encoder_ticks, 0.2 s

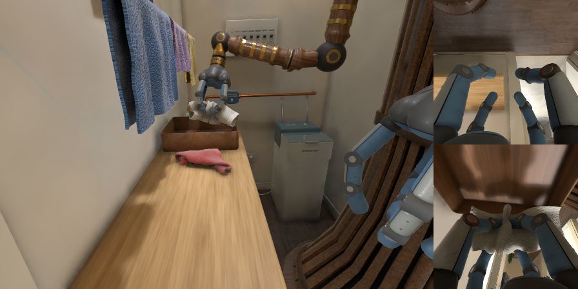R joints 5 1 6 104 25 -98 -142, 582 -218 1010, 19 39 -90, -73 67 14, 29, tips 0 -23 176, 24 -1 176, -6 26 177, -30 0 177. L joints 9 -34 22 131 20 -82 -70, 317 408 1004, 31 0 -95, -67 71 -22, 59, tips 0 40 179, 40 0 179, 0 -39 179, -39 0 179. Torso joints 667. Base. Camera 534 632 1202, 3 -93 -36, -100 -2 -3
2106,2056,2116,3236,2333,938,435,29,0,-23,176,24,-1,176,-6,26,177,-30,0,177,2152,1657,2295,3538,2274,1113,1246,59,0,40,179,40,0,179,0,-39,179,-39,0,179,667,0,0,2048

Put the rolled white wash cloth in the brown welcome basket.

2126,2075,2134,3197,2372,931,376,15,0,-18,174,15,0,172,0,15,173,-20,0,172,2152,1656,2295,3538,2274,1113,1246,60,0,40,179,40,0,179,0,-40,179,-40,0,179,667,0,0,2048
